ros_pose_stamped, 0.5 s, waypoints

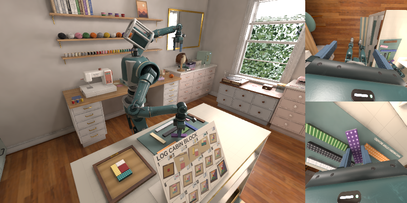R 138 -547 920, 0 0 -100, -46 -89 0, 29. L 513 117 1385, 0 0 -100, 0 -100 0, 110. Base. Camera -339 -1169 1555, 36 82 -45, 91 -41 0
right_pose: {position: {x: 0.1375, y: -0.5474, z: 0.9198}, orientation: {x: -0.972, y: 0.235, z: -0.001, w: 0.001}}
right_gripper: {position: 0.0288}
left_pose: {position: {x: 0.5130, y: 0.1173, z: 1.3852}, orientation: {x: 1.000, y: 0.000, z: 0.000, w: 0.001}}
left_gripper: {position: 0.1100}
base: {forward: 0.0000, left: 0.0000, turn_left: 0.000}

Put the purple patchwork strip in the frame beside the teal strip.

right_pose: {position: {x: -0.0428, y: -0.5783, z: 0.9187}, orientation: {x: -0.902, y: 0.431, z: 0.002, w: 0.001}}
right_gripper: {position: 0.0228}
left_pose: {position: {x: 0.5130, y: 0.1170, z: 1.3853}, orientation: {x: 1.000, y: 0.000, z: 0.001, w: 0.000}}
base: {forward: -0.0002, left: 0.0001, turn_left: 0.000}
